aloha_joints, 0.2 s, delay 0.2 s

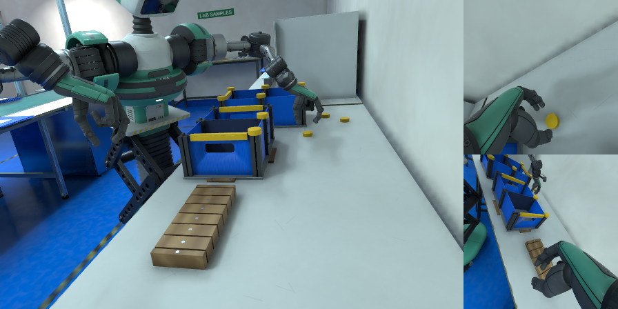R joints 109 87 -89 96 123 -81 -57, 446 -386 1008, -1 -1 -100, 39 92 -1, 21, tips 15 28 125, 24 64 126, 7 65 125, -10 40 66, -21 39 60. L joints 92 74 -97 121 46 -83 99, 484 336 860, -1 -2 -100, -70 -71 2, 46, tips 15 -16 125, 24 -77 125, 6 -77 125, -9 -40 66, -21 -39 60. Torso joints 218. Base. Camera 1079 -660 1184, -66 66 -35, 73 68 -10
[1.614, 1.293, -1.685, 2.108, 0.795, -1.451, 1.720, 0.48, 0.015, -0.016, 0.125, 0.024, -0.077, 0.125, 0.006, -0.077, 0.125, -0.009, -0.040, 0.066, -0.021, -0.039, 0.060, 1.898, 1.519, -1.552, 1.682, 2.139, -1.411, -1.001, 0.22, 0.015, 0.028, 0.125, 0.024, 0.064, 0.126, 0.007, 0.065, 0.125, -0.010, 0.040, 0.066, -0.021, 0.039, 0.060, 0.218, 0.000, 0.000, 0.000]

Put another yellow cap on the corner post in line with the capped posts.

[1.621, 1.260, -1.774, 2.071, 0.745, -1.400, 1.771, 0.43, 0.015, -0.018, 0.124, 0.023, -0.075, 0.125, 0.006, -0.076, 0.125, -0.010, -0.040, 0.065, -0.021, -0.039, 0.060, 1.901, 1.520, -1.549, 1.684, 2.139, -1.414, -0.998, 0.23, 0.015, 0.028, 0.125, 0.024, 0.064, 0.126, 0.007, 0.064, 0.125, -0.010, 0.040, 0.066, -0.021, 0.039, 0.060, 0.217, 0.000, 0.000, 0.000]
